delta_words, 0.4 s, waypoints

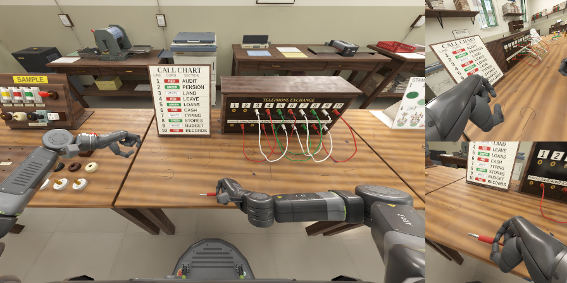R 19 571 233, -51 86 0, 0 0 100, 0, tips 18 37 106, 19 54 108, 7 44 65, -10 41 58, -22 41 52. L -313 457 374, 52 85 1, -55 34 -77, 7, tips 18 -31 106, 18 -63 108, 7 -43 74, -10 -40 66, -22 -39 59. Base. Head 0 46. Camera 610, 0 73 68, 100 0 0

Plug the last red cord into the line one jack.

R right 6 up 10 away 12 tipnear 2 cw 6 tipleft 1 open 1t501506497i501494497m500501498r499502499l500501499 L right 4 tipaway 0 close 1t500500500i500500500m500500499r500500500l501500500 B500500500 E503498
